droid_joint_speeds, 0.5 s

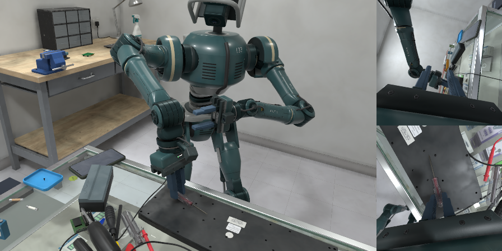R joints -68 144 44 62 -53 61 -18, 614 -326 46, 17 11 -98, 49 -87 -2, 16. L joints 56 12 -73 103 31 -17 117, 423 -214 151, 27 -96 0, 0 0 -100, 40. Torso joints 374. Camera 1189 -513 530, -85 30 -44, 31 95 6

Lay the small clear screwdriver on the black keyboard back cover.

[0.00, 0.04, -0.11, -0.02, 0.11, -0.07, -0.05, 1.00, 0.00, 0.00, 0.00, -0.01, 0.00, 0.01, 0.00, 0.64, 0.001]
